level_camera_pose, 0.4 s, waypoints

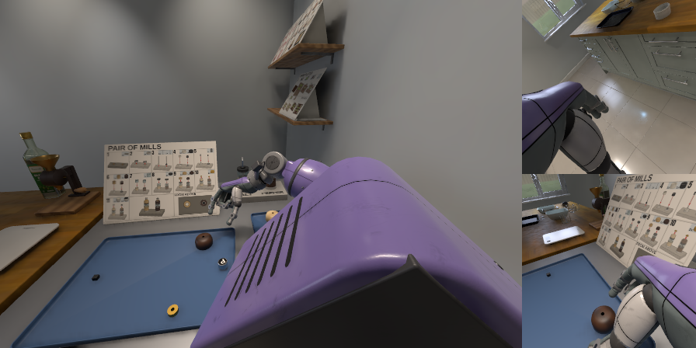R -121 337 468, -39 77 -51, -79 0 61, 44, tips 16 6 124, 15 87 125, 6 43 74, -10 40 66. L -376 218 -499, 0 100 0, 96 0 -29, 96, tips 15 12 123, 21 -106 124, 4 -106 125, -13 -107 122. Base. Head -73 24. Camera 1354, 0 40 92, 100 0 0
R470584367461577449421500561044t500500500i500500500m500500500r500500500 L406555125500600500596500471096t500500500i500500500m500500500r500500500 B500500500 E500500

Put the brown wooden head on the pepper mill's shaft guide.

R464594374453577456432500573045m500501499
